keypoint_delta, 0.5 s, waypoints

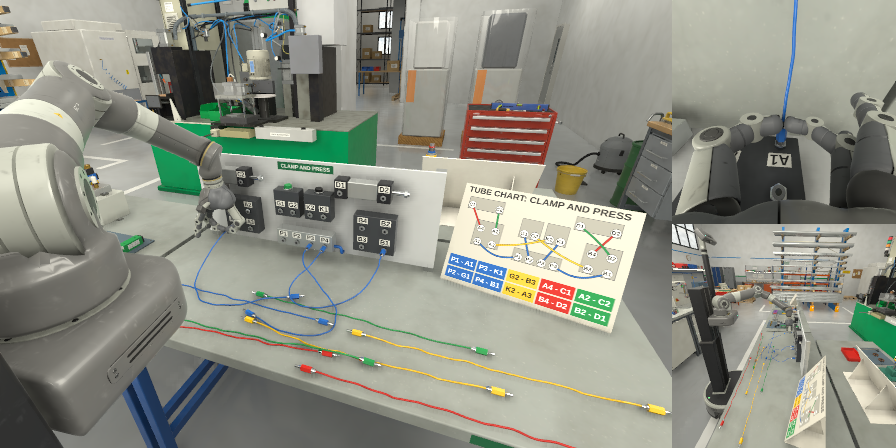R -386 529 1000, 3 100 9, -96 0 29, 1, tips 0 -14 158, 30 95 176, 0 10 160, -30 95 176. Base. Camera 1392, -1 45 89, 100 2 0

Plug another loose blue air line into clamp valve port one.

R503496508499499514508499511t500513492i500500499m500479485r500501500 B500500500
